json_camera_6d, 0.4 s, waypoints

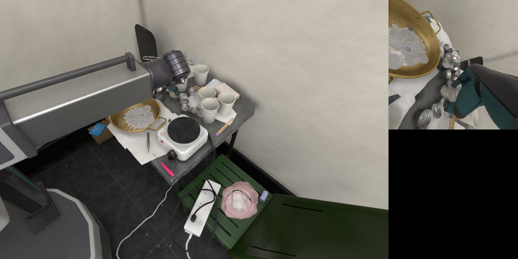R -85 -153 801, 27 37 89, -69 -57 44, 14, tips 15 22 122, 15 70 123, 7 33 73, -8 28 67, -17 31 58. Camera 612, 2 -63 -78
{"arm": {"position": [-0.085, -0.153, 0.801], "rotation": [-0.670, 0.735, -0.106, -0.694, -0.568, 0.444], "gripper": 0.014, "thumb": [0.015, 0.022, 0.122], "index": [0.015, 0.070, 0.123], "middle": [0.007, 0.033, 0.073], "ring": [-0.008, 0.028, 0.067], "little": [-0.017, 0.031, 0.058]}}

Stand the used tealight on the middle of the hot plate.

{"arm": {"position": [-0.067, -0.125, 0.725], "rotation": [-0.727, 0.683, -0.066, -0.621, -0.615, 0.486], "gripper": 0.001, "thumb": [0.016, 0.031, 0.120], "index": [0.016, 0.062, 0.122], "middle": [0.007, 0.033, 0.073], "ring": [-0.008, 0.028, 0.065], "little": [-0.016, 0.030, 0.060]}}
